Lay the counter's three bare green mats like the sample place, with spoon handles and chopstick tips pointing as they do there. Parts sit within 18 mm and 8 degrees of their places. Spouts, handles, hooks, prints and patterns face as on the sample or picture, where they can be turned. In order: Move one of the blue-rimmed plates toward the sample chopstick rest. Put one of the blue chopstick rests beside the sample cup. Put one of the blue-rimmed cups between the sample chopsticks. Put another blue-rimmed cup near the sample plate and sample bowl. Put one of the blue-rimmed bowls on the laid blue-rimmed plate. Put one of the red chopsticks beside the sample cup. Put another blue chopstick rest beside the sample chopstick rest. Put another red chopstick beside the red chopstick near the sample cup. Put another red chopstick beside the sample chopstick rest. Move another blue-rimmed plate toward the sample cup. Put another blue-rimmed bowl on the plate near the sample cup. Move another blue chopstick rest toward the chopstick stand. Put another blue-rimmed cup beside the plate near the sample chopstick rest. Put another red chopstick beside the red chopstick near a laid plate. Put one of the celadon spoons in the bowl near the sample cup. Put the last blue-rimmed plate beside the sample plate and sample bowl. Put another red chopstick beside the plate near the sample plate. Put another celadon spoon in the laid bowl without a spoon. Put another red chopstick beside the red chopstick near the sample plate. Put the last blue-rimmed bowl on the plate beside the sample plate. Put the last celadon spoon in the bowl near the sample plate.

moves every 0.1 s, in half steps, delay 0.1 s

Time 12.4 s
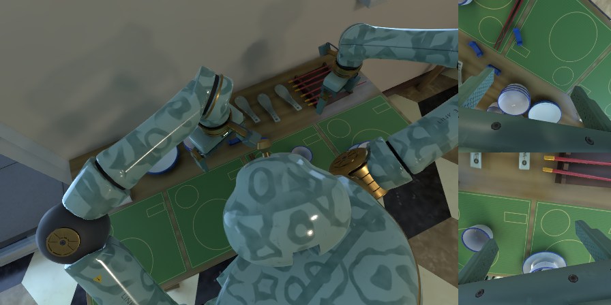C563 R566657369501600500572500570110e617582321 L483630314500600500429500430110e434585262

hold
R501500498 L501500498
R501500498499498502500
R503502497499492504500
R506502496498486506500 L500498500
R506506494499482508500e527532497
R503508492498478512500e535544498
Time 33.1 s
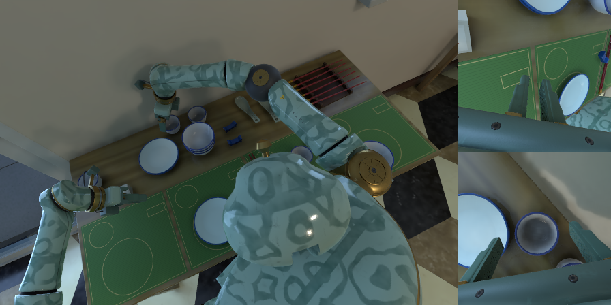C563 R425678374472596504510499599095e511615354 L412676299549584523586449505017e396633215

L408480537513478530500
L408482537513478530500
L408484537514478533500
L408484537514476533500
L408486537514476533500
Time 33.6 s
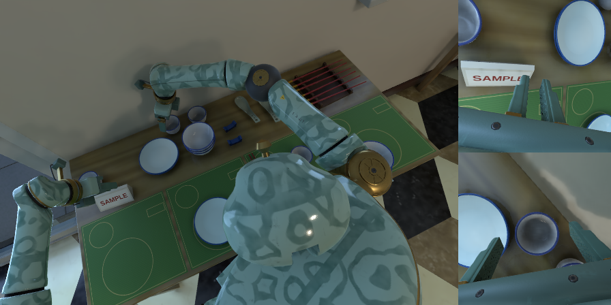C563 R425678374472596504510499599095e511615354 L387672308518590539594473519017e396628217

L407490539514476533500
L410492538514478533500
L413494535513478530500
L428496529510482525500
L450498520508488518500
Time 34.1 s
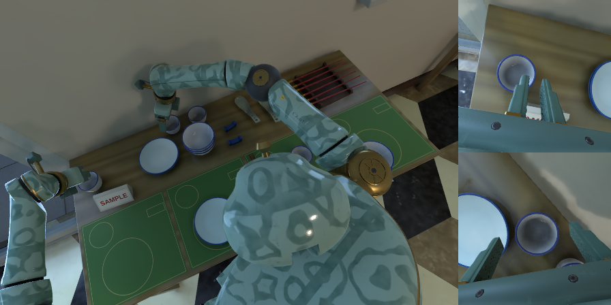C563 R425678374472596504510499599095e511615354 L363669317485586549593496536017e396628222

L473500511505492510500
L490500505502496505500
hold
hold
hold
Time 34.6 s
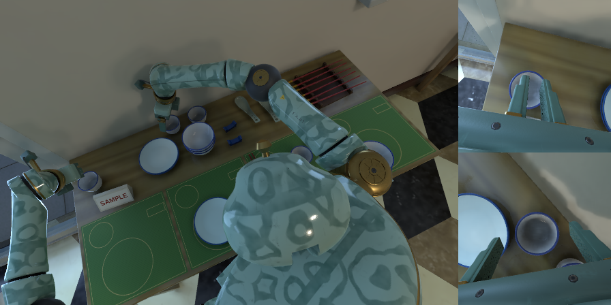C563 R425678374472596504510499599095e511615354 L358669319477583550591501541017e397629224

R500510500499498502500 L501506498500500500540
R500520500 L501514498500500500540
R502534501498500499500e496514499 L498520499500500500540
R500542500 L498522499500500500537
R500542500 L498524499
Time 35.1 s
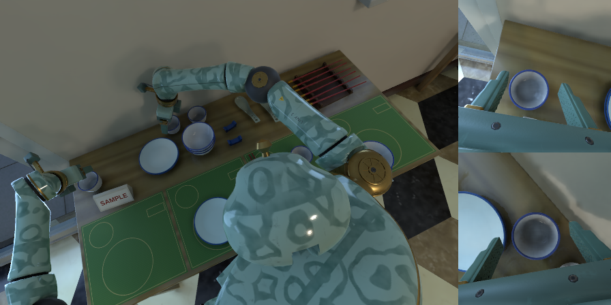C563 R425683374471596503510500600095e511617355 L357672319477583550591501541086e397630224

R502538501 L501528498
R503524499 L500536500
R501514498 L501546498
L501550498
L503550499
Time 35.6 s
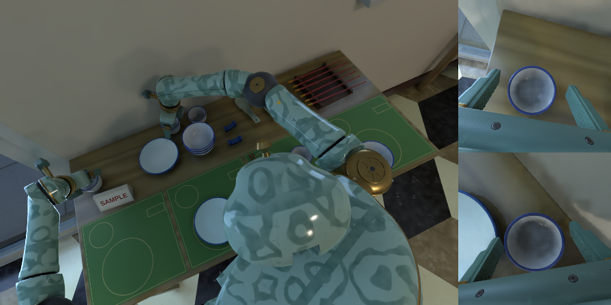C563 R425690374472596503510500600095e510622355 L357682319477583550591501541094e397634224

L502536501
L500520500
L501508498
L501502498
hold
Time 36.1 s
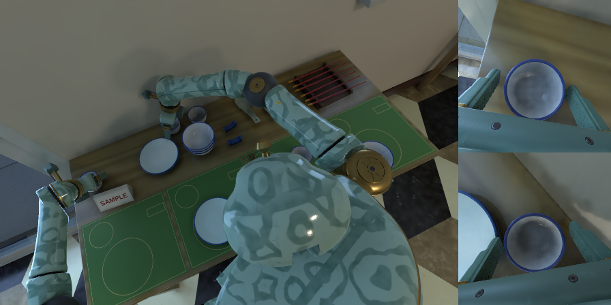C563 R425690374472596503510500600095e510622354 L357689319477583550591501540094e397638224

hold
R503498499499500502460 L502498501500500500460
R503498499499500502460 L502498501502500501460
R502498501500500500460 L503498499502500501460
R500498500500500500490 L501498498500500500490
R501498498500500500490 L501498498500500500490
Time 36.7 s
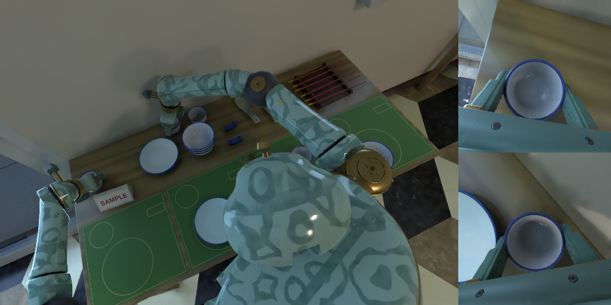C563 R425690374471596503510500600072e510622355 L357690319477583551591501541072e397639224

R501492498500500500490 L500494500500500500490
R503484499 L503490499
R511466500500506500500 L509480499
R526448499500512500500 L520472499
R544428497500522500500 L539464499
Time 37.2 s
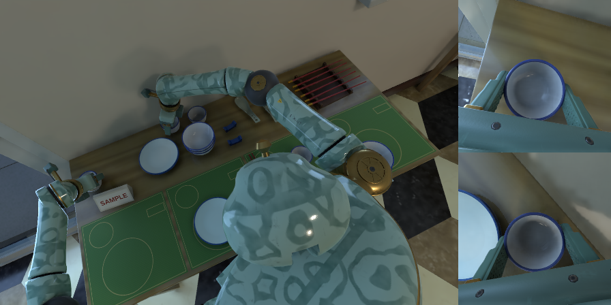C563 R426687374471596503511500599072e511620355 L358688319477583551591501541072e397638224

R559416496500530500500 L556462497500498500500
R570414495500534500500 L572460496
R576420495500538500500 L582462497e497472486
R576440495498538499500e568442507 L585464499500498500500
R576460495499540497500e564464510 L588468498
